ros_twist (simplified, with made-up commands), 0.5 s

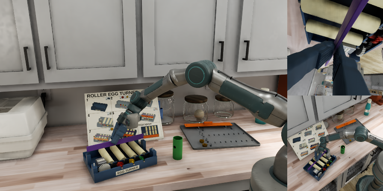R 710 402 119, 4 61 -79, -100 7 0, 4. Base. Camera -284 816 648, 83 -50 -26, -52 -85 -2

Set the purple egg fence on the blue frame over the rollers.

twist: {linear: {x: 0.001, y: 0.001, z: -0.005}, angular: {x: 0.00, y: 0.00, z: 0.00}}
gripper: {position: 0.000}
cmd_vel: {linear: {x: 0.000, y: 0.000}, angular: {z: 0.000}}
